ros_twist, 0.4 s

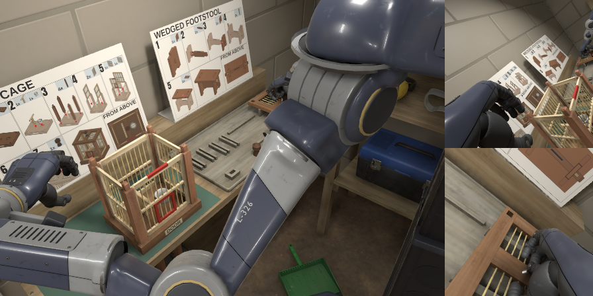R 456 -504 43, -3 1 -100, 98 -18 -4, 25, tips 16 19 106, 17 74 107, 6 44 74, -10 40 66, -21 39 60. L 518 354 308, 26 -51 -82, -36 74 -57, 34, tips 15 -22 124, 21 -71 126, 4 -71 126, -13 -72 122, -28 -74 109. Base. Camera -2 604 751, 44 -66 -61, -85 -52 -5

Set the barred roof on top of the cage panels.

right_twist: {linear: {x: 0.001, y: -0.001, z: -0.010}, angular: {x: 0.00, y: 0.00, z: 0.00}}
right_gripper: {position: 0.024}
right_thumb: {thumb_x: 0.000, thumb_y: 0.005, thumb_z: 0.001}
right_index: {index_x: 0.000, index_y: -0.006, index_z: 0.001}
right_middle: {middle_x: 0.000, middle_y: 0.000, middle_z: 0.000}
right_ring: {ring_x: 0.000, ring_y: 0.000, ring_z: 0.000}
right_little: {little_x: 0.000, little_y: 0.000, little_z: 0.000}
left_twist: {linear: {x: 0.000, y: 0.000, z: 0.000}, angular: {x: 0.00, y: 0.00, z: 0.00}}
left_gripper: {position: 0.035}
left_thumb: {thumb_x: 0.000, thumb_y: 0.000, thumb_z: 0.000}
left_index: {index_x: 0.000, index_y: 0.000, index_z: 0.000}
left_middle: {middle_x: 0.000, middle_y: 0.000, middle_z: 0.000}
left_ring: {ring_x: 0.000, ring_y: 0.000, ring_z: 0.000}
left_little: {little_x: 0.000, little_y: 0.000, little_z: 0.000}
cmd_vel: {linear: {x: 0.000, y: 0.000}, angular: {z: 0.000}}
